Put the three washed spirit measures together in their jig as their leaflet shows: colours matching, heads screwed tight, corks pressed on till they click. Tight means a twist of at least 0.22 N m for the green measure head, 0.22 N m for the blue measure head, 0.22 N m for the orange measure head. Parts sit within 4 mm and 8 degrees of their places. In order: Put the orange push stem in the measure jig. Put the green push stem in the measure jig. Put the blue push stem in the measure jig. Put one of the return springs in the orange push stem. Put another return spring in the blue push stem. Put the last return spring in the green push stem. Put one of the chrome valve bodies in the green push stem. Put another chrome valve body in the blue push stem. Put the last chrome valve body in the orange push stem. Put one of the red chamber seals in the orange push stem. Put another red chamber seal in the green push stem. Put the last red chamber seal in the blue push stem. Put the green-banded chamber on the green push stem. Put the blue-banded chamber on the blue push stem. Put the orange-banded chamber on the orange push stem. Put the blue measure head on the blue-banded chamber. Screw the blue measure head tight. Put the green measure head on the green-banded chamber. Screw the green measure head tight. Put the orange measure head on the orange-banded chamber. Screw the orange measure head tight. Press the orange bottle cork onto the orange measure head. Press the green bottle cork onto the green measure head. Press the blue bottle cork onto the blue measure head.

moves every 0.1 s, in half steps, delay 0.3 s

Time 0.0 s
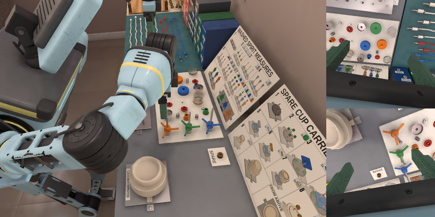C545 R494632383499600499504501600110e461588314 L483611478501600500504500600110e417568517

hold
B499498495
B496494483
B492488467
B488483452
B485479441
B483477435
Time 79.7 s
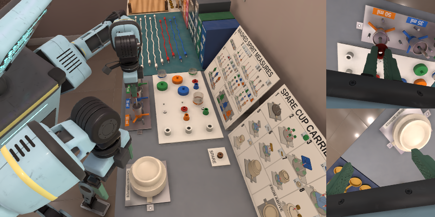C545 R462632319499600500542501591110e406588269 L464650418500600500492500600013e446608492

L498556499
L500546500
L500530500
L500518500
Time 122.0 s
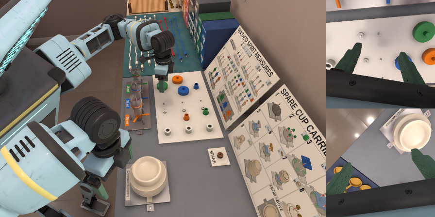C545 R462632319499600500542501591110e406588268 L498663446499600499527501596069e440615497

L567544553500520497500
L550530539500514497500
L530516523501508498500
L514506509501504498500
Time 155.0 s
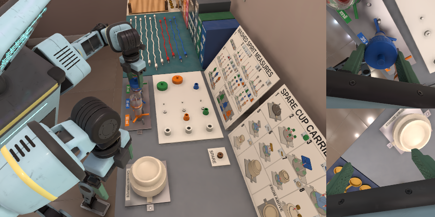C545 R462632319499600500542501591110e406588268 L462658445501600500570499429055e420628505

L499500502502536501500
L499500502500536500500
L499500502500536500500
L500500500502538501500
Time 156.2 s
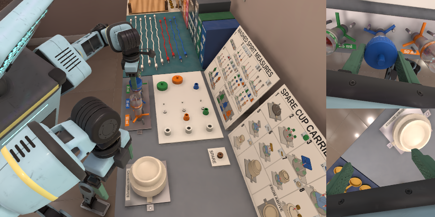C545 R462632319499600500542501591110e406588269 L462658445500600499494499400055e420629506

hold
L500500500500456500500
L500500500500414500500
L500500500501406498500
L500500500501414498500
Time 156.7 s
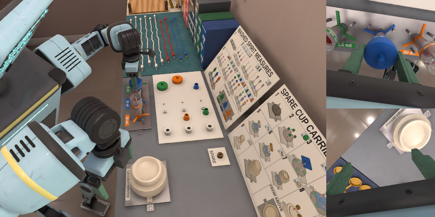C545 R462632319499600500542501591110e406588269 L462658445500600499499499400055e421629506

L500500500500436500500
L500500500500460500514
L500500500502482501500
hold
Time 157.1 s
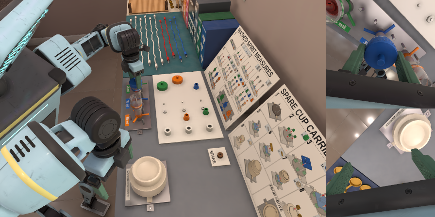C545 R462632319499600500542501591110e406588269 L462658445501600499559499420055e420629506

L500500500500500500500
L502498501
L502482501
L502466501
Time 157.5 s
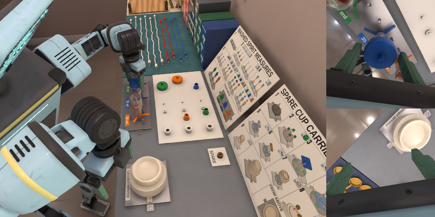C545 R462632319499600500542501591110e406588269 L462658445500600500573500432069e421629505

L506454505500492500500
L515450513500484500500
L523462522500474500500
L528484529502468501500
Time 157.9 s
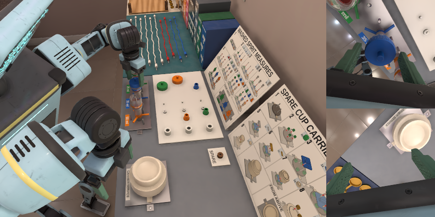C545 R462632319499600500542501591110e406588269 L463654446501600499573499432069e422628505

L531506531502466501500e496496502
L533524530500466500500e485500506
L533534530501464498500
L531538531501464498500
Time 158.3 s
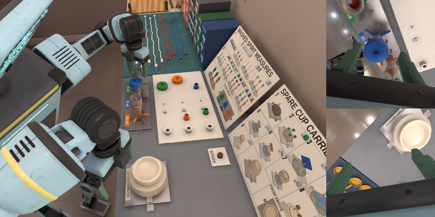C545 R462632319499600500542501591110e406588269 L467646450500600500584499446069e424626504

L531542531502466501500
L533542530500466500500
L533542530501466498500
L531542531501464498500
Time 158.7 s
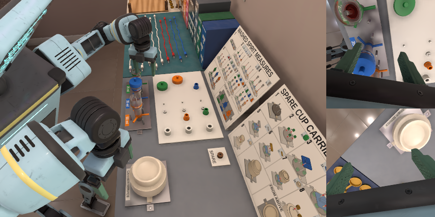C545 R462632319499600500542501591110e406588268 L474653457500600500596500471069e421627505

L531542531500464500500
L533542530500466500500
L533540530501466498500
L533540530501466498500
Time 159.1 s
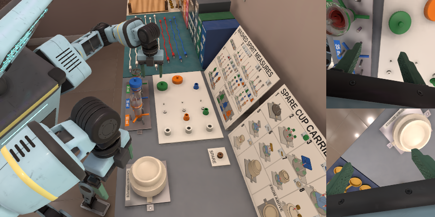C545 R462632319499600500542501591110e406588268 L482663464500600500600500501069e420628506

L526534525500470500500
L520526519500476500500
L511514512
L505504504500496497500
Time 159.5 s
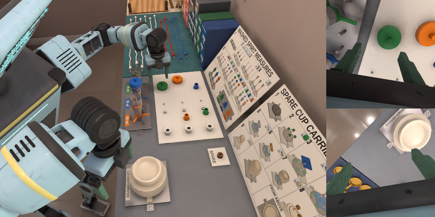C545 R462632319499600500542501591110e406588268 L488671470500600500597500523069e421628505

hold
L500500500500500500500
L500500500
L500502500
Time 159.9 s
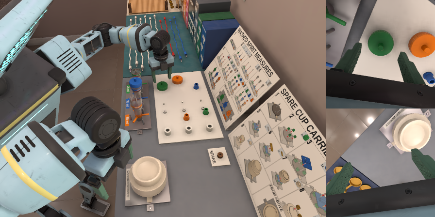C545 R462632319499600500542501591110e406588268 L491675473500600500594500534069e421628505

L500514500
L500526500
L500538500
L499542502
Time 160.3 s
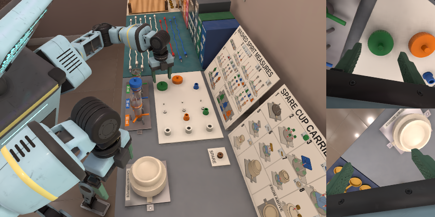C545 R462632319499600500542501591110e406588268 L491675473500600500594500534069e422628505

L499534502
L500522500
L501514498
L498508499
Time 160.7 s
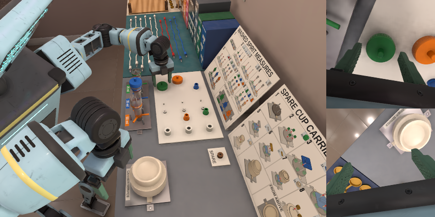C545 R462632319499600500542501591110e406588268 L491683473500600500594500534069e421628505

L500504500
hold
L500500500
L500500500500500500481
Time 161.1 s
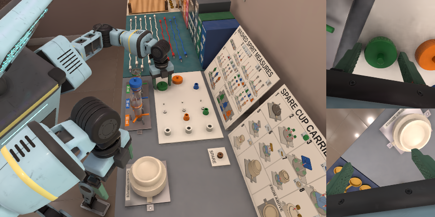C545 R462632319499600500542501591110e406588269 L491686473500600500594500534069e421628505

hold
hold
hold
L500496500
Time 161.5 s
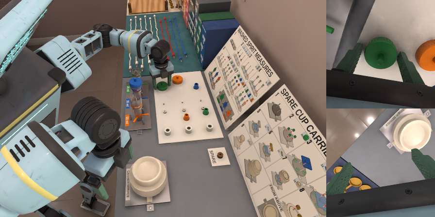C545 R462632319499600500542501591110e406588269 L491687473500600500594500534060e421628505

L500480500
L498460499500500500490e499494502
L487438500500494500500e492496504
L474422500500486500500
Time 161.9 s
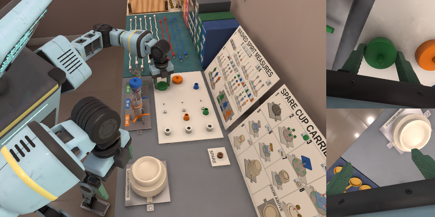C545 R462632319499600500542501591110e406588268 L491686473500600500594500534056e421628505

L463410501500478500500
L457406501502474501500
L455414501500472503500
L454428498500472503500e489496504
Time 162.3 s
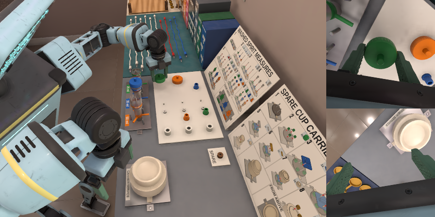C545 R462632319499600500542501591110e406588269 L488671473501600500591500541056e419629506

L449448499500470500500e476492506
L442466501500466500500e461490509
L438482500499464502500e453492510
L438496500500464503500e448498509
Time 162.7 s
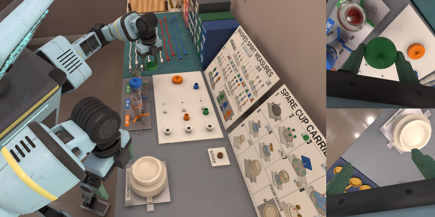C545 R463633319499600500542501591110e406588269 L477654473500600500581500559056e416630507

L448506501499468502500e447500508
L459510500500468500500e451484506
L476508501500440500500e465474505
L493502499500410500500e483476504
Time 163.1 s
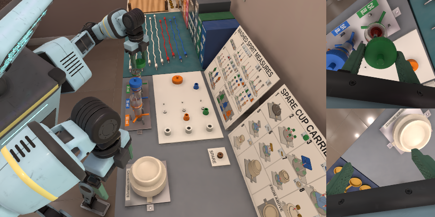C545 R462632319499600500542501591110e406588269 L464651473500600500562500578056e406629509

L500502500500396500500
L502500501500392500500
L500498500500392500500e498492499
L500500500500394500500
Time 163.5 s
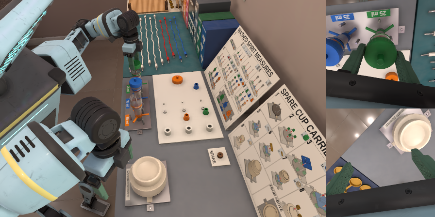C545 R462633319499600500542501591110e406588268 L460652473500600500514500599056e398625510

L500500500500392500500
L500500500500398500500
L500500500501438498500
hold
